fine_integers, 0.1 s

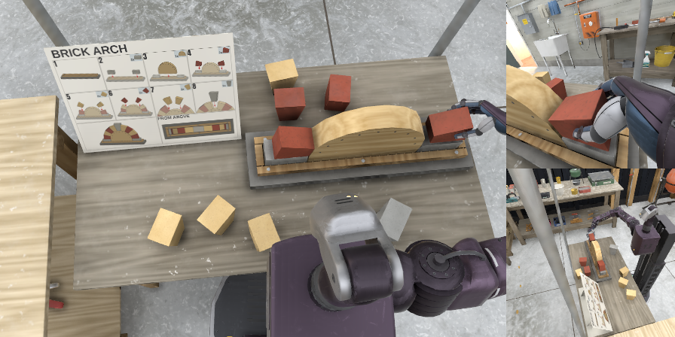R 451 -363 913, -9 77 -63, 99 13 2, 49, tips 13 9 105, 17 70 105, 3 71 105, -11 71 103, -24 70 92. Base. Camera 6 105 1873, 32 1 -95, 2 -100 0
45114,-36260,91251,-15567,-17969,-7568,4864,1285,931,10450,1728,7048,10549,292,7062,10539,-1093,7073,10259,-2389,7029,9199,0,0,0

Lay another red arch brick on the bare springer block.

45112,-35565,90235,-15588,-17793,-7615,3380,1708,5448,8739,1782,4688,10141,399,5598,10215,-1049,6461,10226,-2389,6932,9198,-9,6,1
